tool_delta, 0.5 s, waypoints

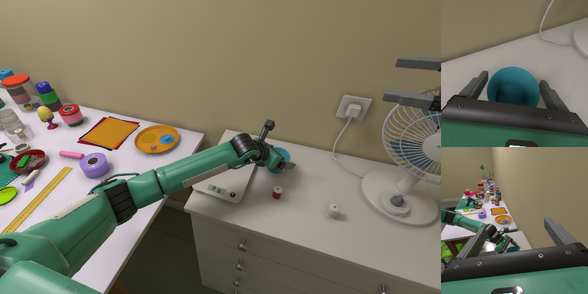R 362 218 445, -79 15 59, 55 -22 80, 110. L 210 576 580, 69 58 44, 54 0 -84, 98. Camera 625, 0 68 74, 100 0 0

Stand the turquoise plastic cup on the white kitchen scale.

L500499500500500500492
